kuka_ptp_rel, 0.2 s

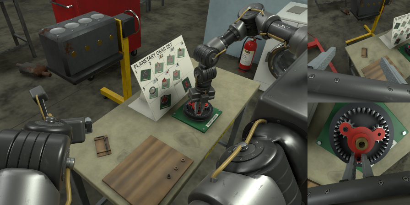R joints 89 31 -120 106 -61 -8 15, 471 -241 69, 0 0 -100, -54 -84 1, 15. L joints 52 87 -30 132 -54 -3 -77, 491 382 403, 72 -40 -56, -53 -84 -8, 110. Torso joints 824. Base. Camera 45 527 821, 53 -56 -64, -72 -69 1

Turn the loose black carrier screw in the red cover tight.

R: PTP_REL {A1 1.23, A2 -0.58, A3 -2.70, A4 0.00, A5 2.62, A6 0.74, A7 -23.70}
L: PTP_REL {A1 -0.27, A2 0.12, A3 -0.17, A4 0.04, A5 0.40, A6 -0.16, A7 -0.16}
SET_torso({t1 1.4})
